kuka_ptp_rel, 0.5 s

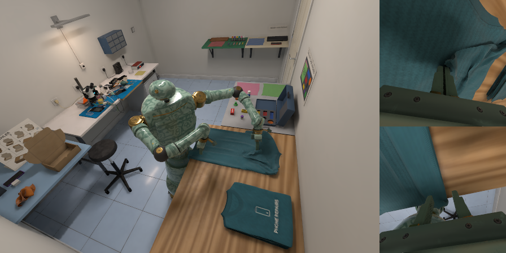R joints 93 -5 -83 91 -136 128 9, 367 85 943, -12 -9 -99, 67 -74 -1, 40. L joints 73 83 -83 94 111 -54 71, 493 476 831, 37 -23 -90, 70 -56 43, 2. Torso joints 270. Base. Camera 1089 -227 1884, -70 25 -67, 45 88 -14

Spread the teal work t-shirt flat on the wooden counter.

L: PTP_REL {A1 -0.74, A2 1.69, A3 -0.11, A4 0.63, A5 0.65, A6 0.90, A7 -1.23}
L: GRIP(23.9)
